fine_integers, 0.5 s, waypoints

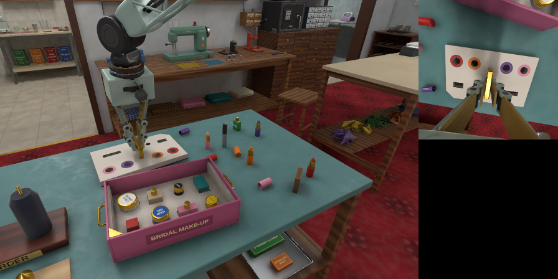R 951 622 66, 15 1 -99, -6 100 0, 15. Camera 228 739 478, 76 -41 -50, -47 -88 0
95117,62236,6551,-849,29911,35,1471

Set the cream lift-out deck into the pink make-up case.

92973,62214,14899,-4288,29617,267,802
